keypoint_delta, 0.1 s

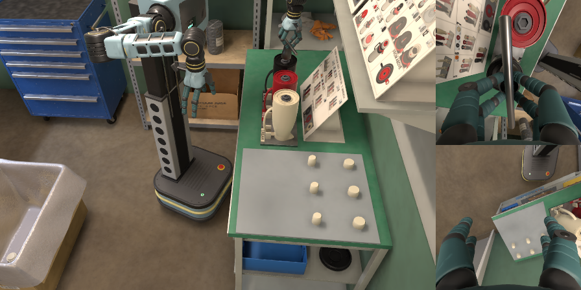R -95 793 965, 0 100 0, 47 0 88, 112, tips 19 -66 131, 19 66 131, -19 66 131, -19 -66 131. L 289 931 1525, -7 100 -2, -98 -7 -19, 8, tips 21 12 129, 19 -12 130, -19 -11 130, -19 14 130. Base. Camera 1284, -3 72 69, 100 4 0

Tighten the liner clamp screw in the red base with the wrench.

R500500500 L502495490509499483484499499t498481490i500533479m500531479r500467480 B500500500
